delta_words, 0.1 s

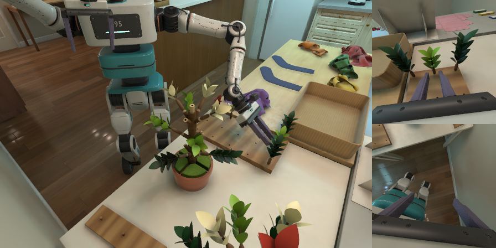R -364 266 784, -18 98 7, -88 -12 -46, 128. L 347 617 613, 61 62 -49, -63 0 -78, 32. Base. Camera 694, -1 65 76, 100 2 0

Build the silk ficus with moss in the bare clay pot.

L right 2 down 3 near 2
